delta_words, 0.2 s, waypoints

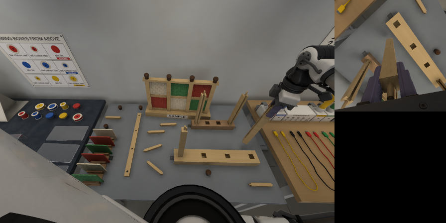R 413 404 363, 0 100 1, -46 1 -89, 23. Base. Head 26 48. Camera 1453, 0 74 67, 100 0 0

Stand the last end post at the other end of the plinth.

R right 13 down 4 near 24 tipnear 1 ccw 10 close 23
